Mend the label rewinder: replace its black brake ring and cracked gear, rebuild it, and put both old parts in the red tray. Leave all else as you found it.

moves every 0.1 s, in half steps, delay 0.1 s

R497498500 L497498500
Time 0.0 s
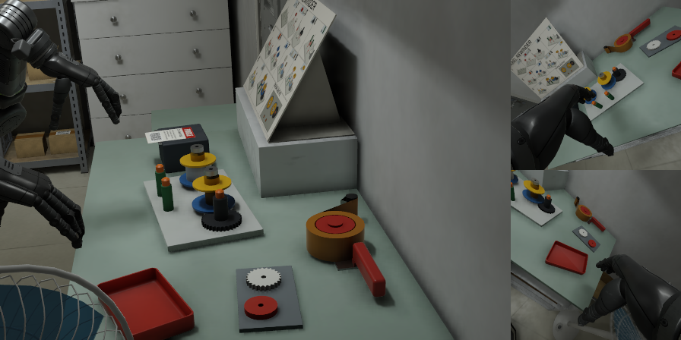C523 R418618468500600500597500523096t515488623i521606624m504606625r487607622l472604602e398616398 L413612575500600500403500476096t515512623i521394624m504394625r487393622l472396602e355617615

B501503500
B505509499
B510519498
B514529498
B518537498
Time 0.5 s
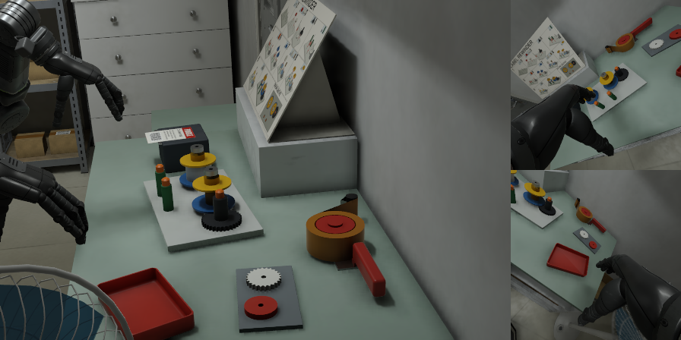C523 R419618472500600501597500523096t515488623i521606624m504606625r487607622l472604602e399616402 L415611579500600501403500477096t515512623i521394624m504394625r487393622l472396602e356617619

B523545497
B526551496
B528555496
B529559496
B531561495
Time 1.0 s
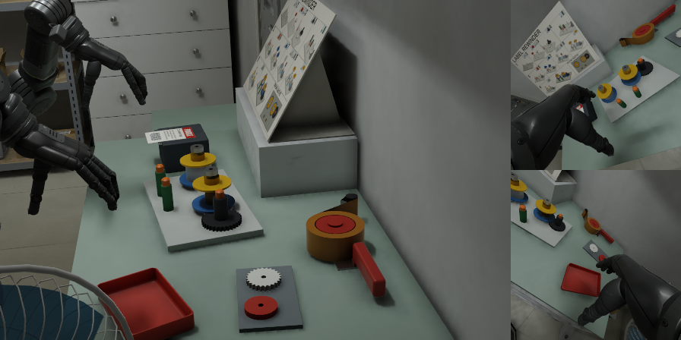C523 R426618500500600500598500522096t515488623i521606624m504606625r487607622l472604602e404616428 L423612607500600500402500478096t515512623i521394624m504394625r487393622l472396602e364617645

B531561495
B530559496
R498498496 B528557496
B526552496
B523547497
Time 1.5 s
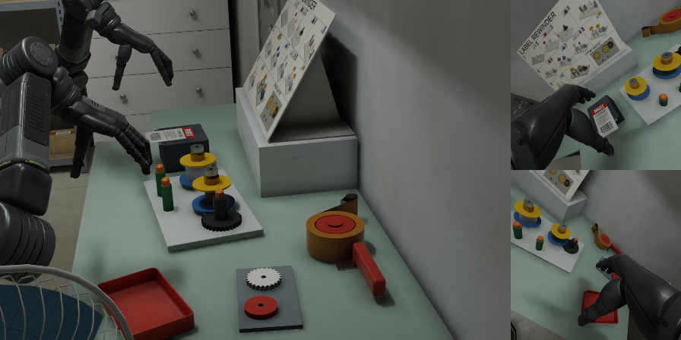C523 R434618533500600500598500520096t515488623i521606624m504606625r487607622l472604602e411616461 L433612640500600500402500480096t515512623i521394624m504394625r487393622l472396602e375617679

B520540497
B516532498
B512523498
B506513499
hold
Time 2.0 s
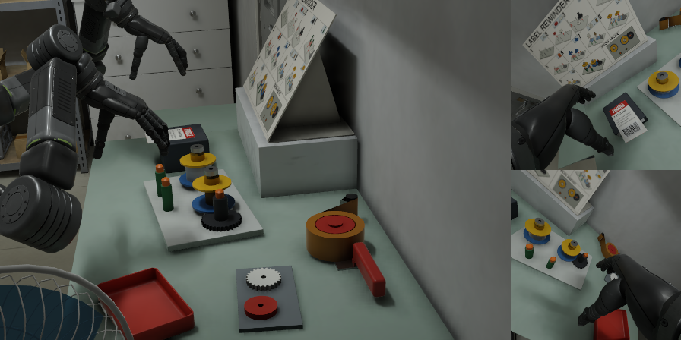C523 R439618551500600500598500519096t515488623i521606624m504606625r487607622l472604602e416616481 L438612659500600500402500480096t515512623i521394624m504394625r487393622l472396602e381617700

hold
hold
hold
hold
hold
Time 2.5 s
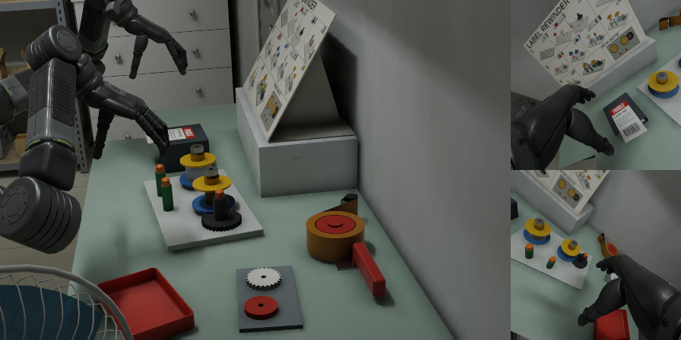C523 R439618551500600500598500519096t515488623i521606624m504606625r487607622l472604602e416616482 L438612658500600500402500481096t515512623i521394624m504394625r487393622l472396602e382617701

hold
hold
R497498500
R497502508503500502500
R492512519509500512500e500500500
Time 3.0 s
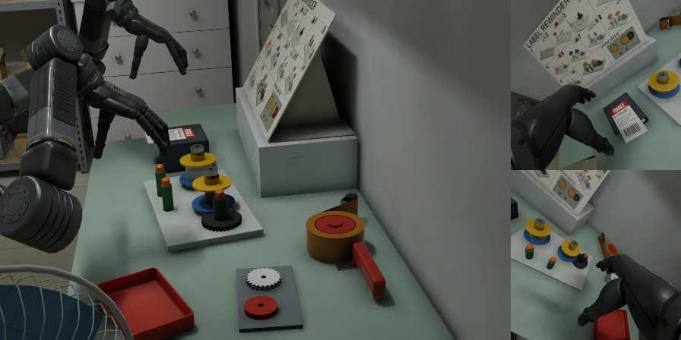C523 R439618551500600500598500519096t515488623i521606624m504606625r487607622l472604602e416616482 L438612658500600500402500480096t515512623i521394624m504394625r487393622l472396602e382617701

R484522536517500521500e498498499
R476530550524502531500e498498499
R463536563531506542500e502504501
R453538573535512556500e500500500
R444536581540520569500e500500500
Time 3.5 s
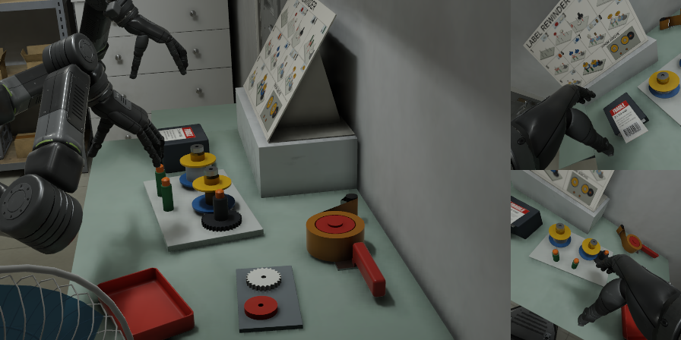C523 R432625564475595519596522519096t515488623i521606624m504606625r487607622l472604602e416616483 L438612658500600500402500480096t515512623i521394624m504394625r487393622l472396602e382617701

R442526584543530582500e498502496
R443514585544540593500e497502495
R454500581538550604500e497500495
R472486577532560612500e498502496
R494476572525568617500e498504496
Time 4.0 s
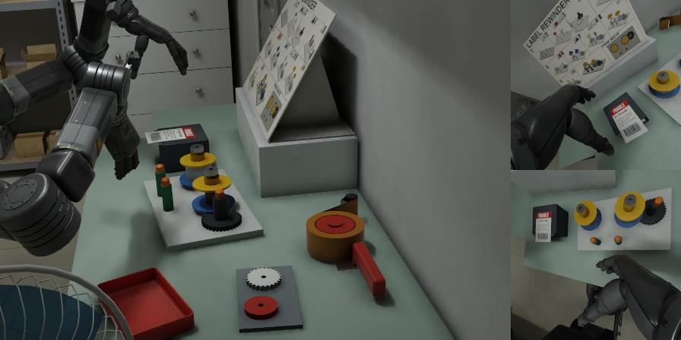C523 R417628586432541561558581510096t515488623i521606624m504606625r487607622l472604602e416616482 L438612658500600500402500480096t515512623i521394624m504394625r487393622l472396602e382617701

R522476563520572620500e497502495
R548480553514574618500e497502495
R568490540509570614500e497500495
R577500528506566606500e497500495
R584510516503560596500e497500495
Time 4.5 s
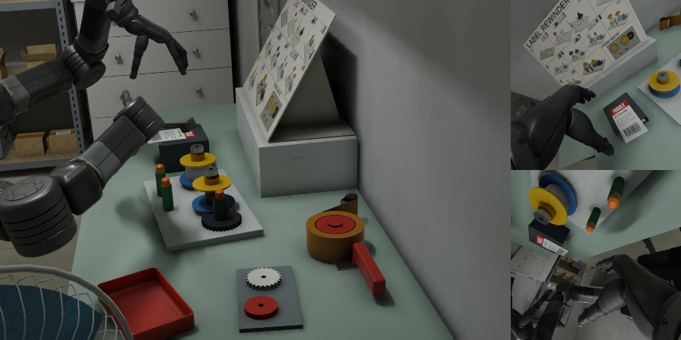C523 R429621602477478595467593514096t515488623i521606624m504606625r487607622l472604602e415616481 L438612658500600500402500480096t515512623i521394624m504394625r487393622l472396602e382617701

R578518505503552581500e498506496
R564520499501542564500e500504500
R548520497500530546500e498502496
R528512497501520528500e498496499
R512506497
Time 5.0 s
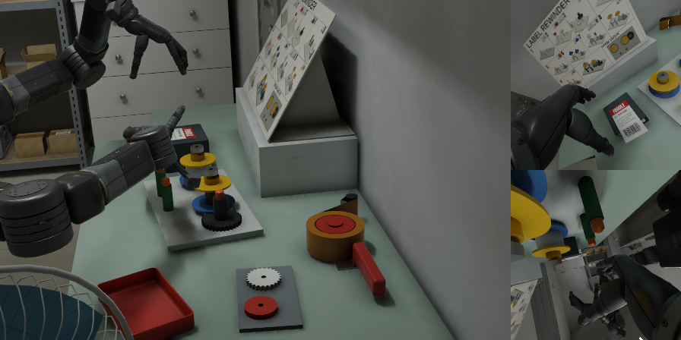C523 R448626603528478594429561535096t515488623i521606624m504606625r487607622l472604602e415616481 L438612658500600500402500480096t515512623i521394624m504394625r487393622l472396602e382617701

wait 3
R497496500500500500500
hold
R499496502
R502490507502504504500
R510478516504510508500
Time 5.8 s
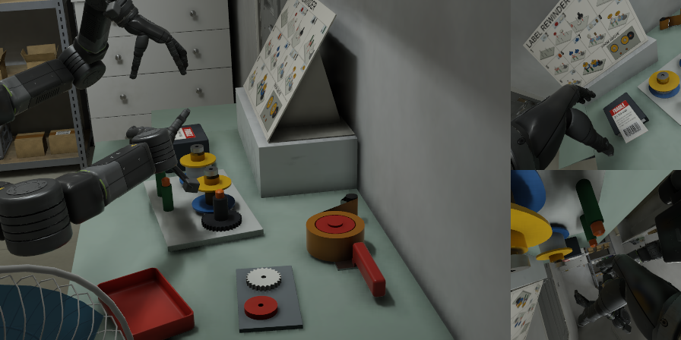C523 R449626603531479593428559537096t515488623i521606624m504606625r487607622l472604602e414615481 L438612658500600500402500480096t515512623i521394624m504394625r487393622l472396602e382617701

R520466523506516515500e509480517
R529456531508522519500e511470524
R534450537510528526500e514466531
R542448541509532530500e514462537
R549446541510538536500e513452541
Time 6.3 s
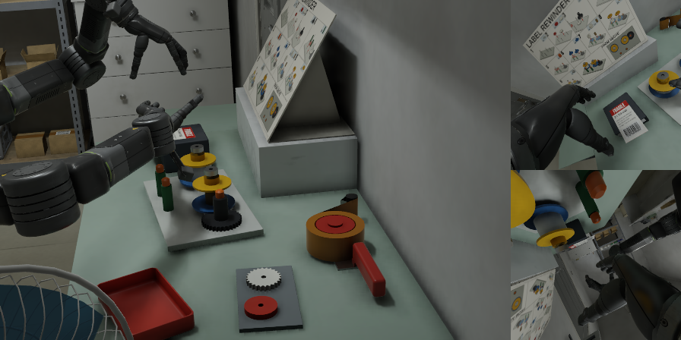C523 R457617610551480584428543554096t515488623i521606624m504606625r487607622l472604602e417610485 L438612658500600500402500480096t515512623i521394624m504394625r487393622l472396602e382617701

R552448538509544540500e509444547
R552456534507550543500e504438549
R553460526505554545500e498430552
R550470517504560547500
R543484503500564548500
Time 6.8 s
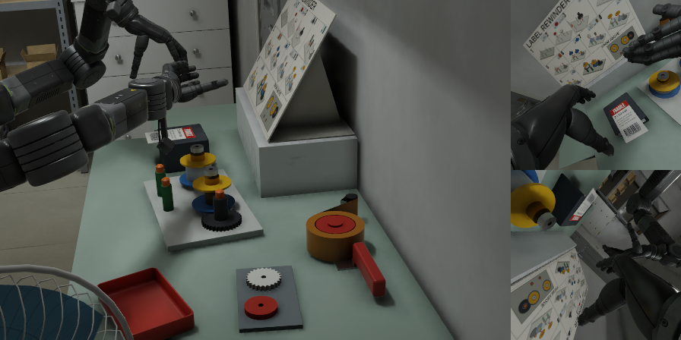C523 R472607618584501555446515583096t515488623i521606624m504606625r487607622l472604602e418595497 L438612658500600500402500480096t515512623i521394624m504394625r487393622l472396602e382617701

R534492489499568547500
R523500475500572548500
R510516467510574559500 L498498499
R499538472526572574500e489468550
R489554481541570583500e499486543
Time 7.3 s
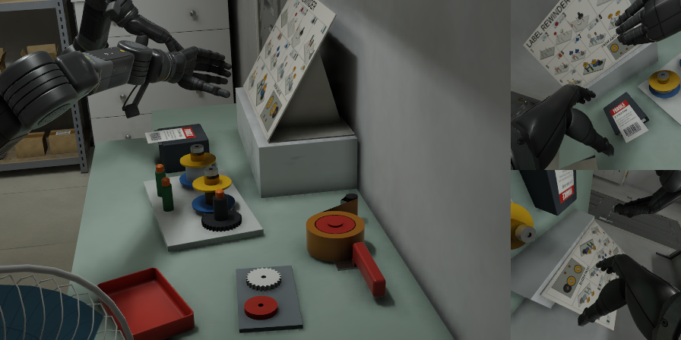C523 R479610611590543501500498600096t515488623i521606624m504606625r487607622l472604602e413577512 L438612658500600500402500480096t515512623i521394624m504394625r487393622l472396602e382617701

R481558492549568584500e506498538
R472556501547564580500e510504533
R465546506540560572500e508504529
R461536508533554564500e507504526
R460530509528548555500e507506523
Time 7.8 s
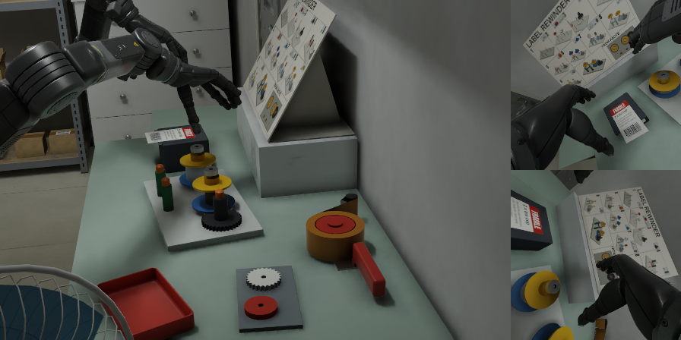C523 R471625611536593490561485578096t515488623i521606624m504606625r487607622l472604602e414576521 L438612658500600500402500480096t515512623i521394624m504394625r487393622l472396602e382617701

R465522508521540544500e507506521
R471514508516532535500e506506518
R478508505510524526500e504504511
R486504502506514515500e503502510
R493500499502506507500
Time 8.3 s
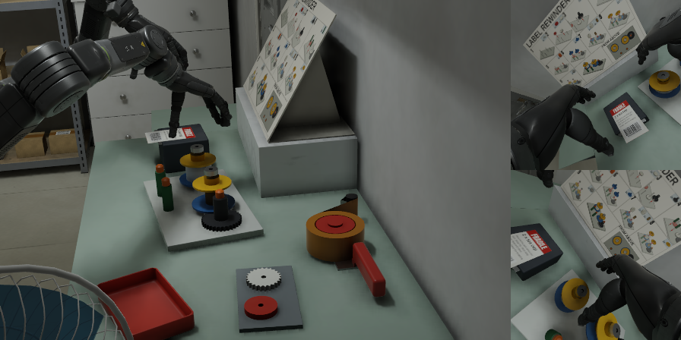C523 R463631613502600499584499554096t515488623i521606624m504606625r487607622l472604602e415577525 L438612658500600500402500480096t515512623i521394624m504394625r487393622l472396602e382617701

R497498498502502501500
hold
R500498497
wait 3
R497496495
hold
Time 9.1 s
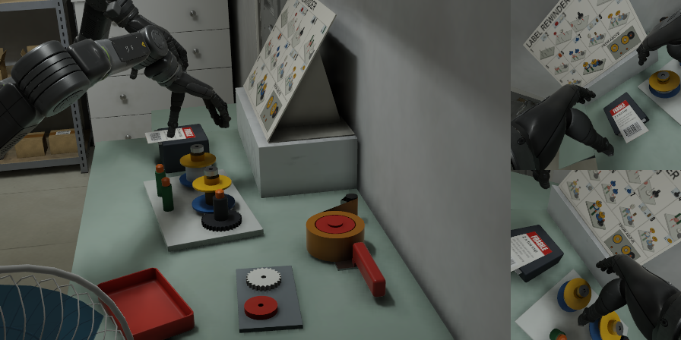C523 R462631614500600500585500553096t515488623i521606624m504606625r487607622l472604602e415577525 L438612658500600500402500480096t515512623i521394624m504394625r487393622l472396602e382617701

hold
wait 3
Ri501500500m501500500r500484501l500495503
Ri502500500r500456492l502471507
Ri502500500m502500500r502438465l507442492
Rr503452448l507441463
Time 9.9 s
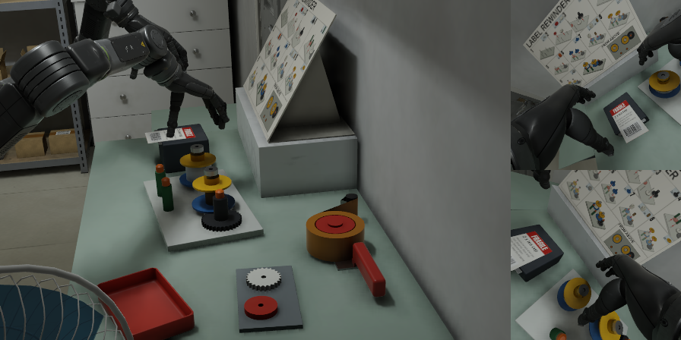C523 R462631613500600500585500553096t515488623i522605624m505606625r487587622l472595607e414576525 L438612658500600500402500480096t515512623i521394624m504394625r487393622l472396602e382617701

Rr502478458l504466452
hold
Rl501501489
Rt500501500i501495501m500498500r500501495l500501496
R498500499500510500500t500507501i501490501m500493500 L489508494500510500500e490506510
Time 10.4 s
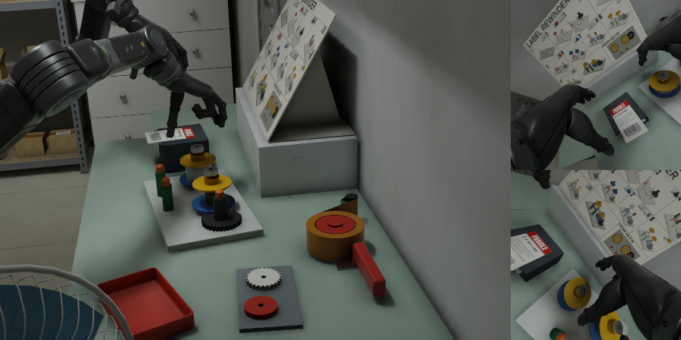C523 R462631613500600500585500553096t515488623i523606624m506606625r490539570l479538562e414576525 L438612658500600500402500480096t515512623i521394624m504394625r487393622l472396602e382617701

R498504499500524500500t500511501i500486501m500488500 L479520488500524500500e473510525
R498506499500534500500t500514501i500488500m500488500 L471530485500534500500e457508535
R496508499500536500500t500512500i500489500m500488500e495492529 L468534485500536500500e456510534
R498506499500536500500t500512500i500489500m500488500e502502527 L468534485500536500500e459518529
R498508499500534500500t500513500i500488500m500488500 L471534485500536500500
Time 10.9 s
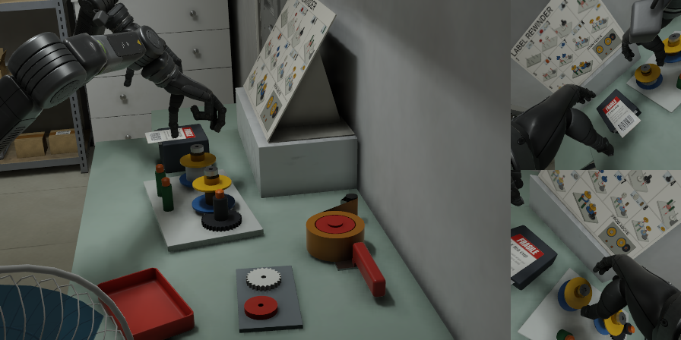C523 R462632613500600500594500534072t515503624i524588625m506592625r490540566l478539559e413574529 L434618656500600500400500501096t515512623i521394624m504394625r487393622l472396602e375618707

R500508497500536500500t500513500i500488500m500488500 L472532483500538500500
R497506498500534500500t500511500i500495500m500489500 L472532483500536500500
R498502499500524500500t500503500i500496500m500495500 L471532485498536499500
R498500499t500502500m500496500 L473528486498532499500
Rt500500499m500499500 L481518488500522500500
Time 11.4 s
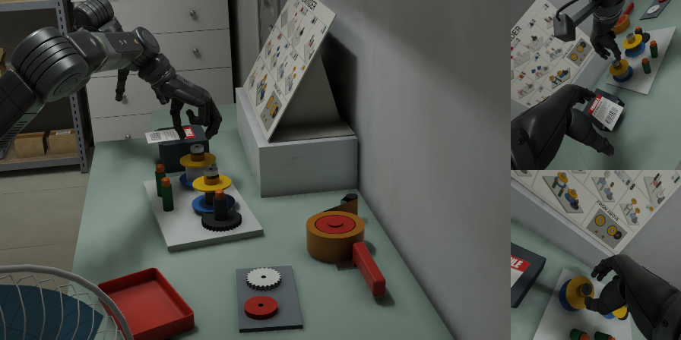C523 R462634613500600500600500507040t515519624i524574626m506575625r490540566l478539559e412573536 L427627653500600500405500532096t515512623i521394624m504394625r487393622l472396602e368625711

R498500496500500500500t500509499i499494499m500495499r500500499l501500499
Rt500502500i500499500m500499500r501500500l501500500 L498500496
Rt500509499i500496499m500495499r500500499l500500499
Rt500498500i501503500m500501500r500500501l500500501
Ri500502500
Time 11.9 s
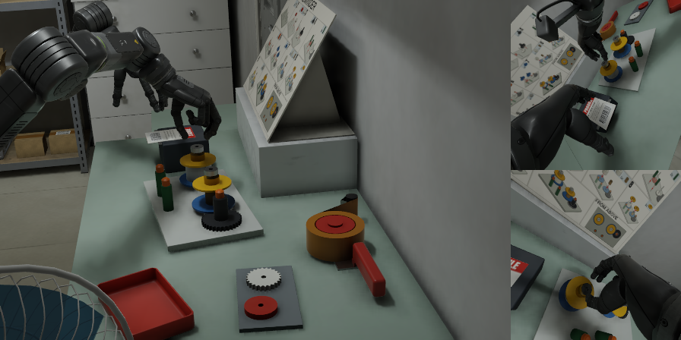C523 R462634613500600500600500506032t515524624i523570625m506571625r490540566l479539559e412573537 L425629652500600500409500541096t515512623i521394624m504394625r487393622l472396602e366628712

Rt500495501
L498496496
L497494495
hold
hold
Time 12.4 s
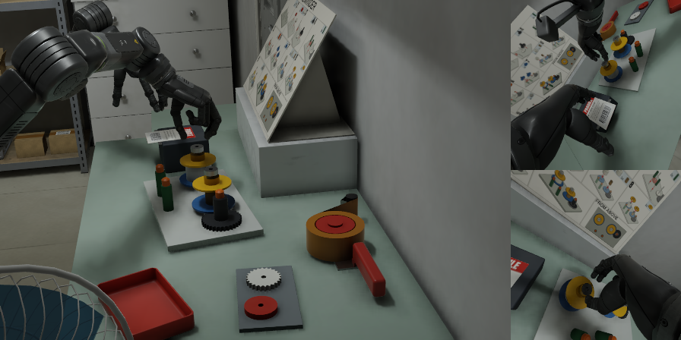C523 R462634613500600500600500506036t515521624i523572625m506572625r490540567l479539560e412573537 L424629652500600500409500541096t515512623i521394624m504394625r487393622l472396602e366627712

hold
R498512499
R498528499
R497536498
R497530498t500504500i500498500m500498500e514518501
R497520498t500506500i500496500m500496500
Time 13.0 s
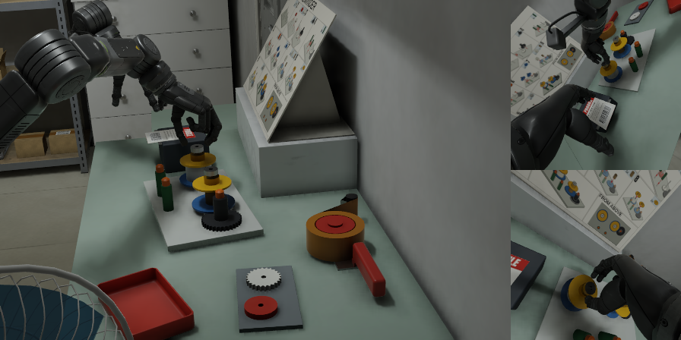C523 R462639614500600500600500506036t515521624i523572625m506572625r490540567l479539560e413575537 L424629651500600500409500541096t515512623i521394624m504394625r487393622l472396602e366627712

R500510497t500506500i500496500
R500502497t500505500i500496500m500496500
Rt500504500i500496500m500496500
Rt500499500i500496500m500496500
Rt500499500i500496500m500496500
